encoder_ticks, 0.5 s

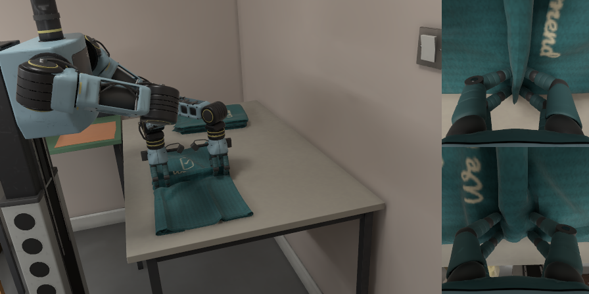R joints 71 -11 -117 87 -109 67 11, 270 115 18, 0 0 -100, 8 -100 0, 43, tips 18 -30 131, 19 29 131, -19 29 131, -19 -29 131. L joints 39 25 -58 82 45 -88 -41, 474 131 17, 0 0 -100, -8 100 0, 5, tips 19 14 127, 19 -7 124, -19 -10 126, -19 11 126. Torso joints 754. Base. Camera 374 -1155 643, 8 92 -38, 99 -12 -9
2861,1925,720,3034,811,2810,2178,43,18,-30,131,19,29,131,-19,29,131,-19,-29,131,2493,2334,1386,2986,2563,1050,1587,5,19,14,127,19,-7,124,-19,-10,126,-19,11,126,754,0,0,2048

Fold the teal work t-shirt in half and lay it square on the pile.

2858,1924,718,3030,811,2809,2176,9,18,-12,125,19,3,121,-19,3,121,-19,-2,121,2493,2334,1386,2985,2563,1051,1586,24,19,23,130,19,-22,130,-19,-22,130,-19,22,130,753,0,0,2048
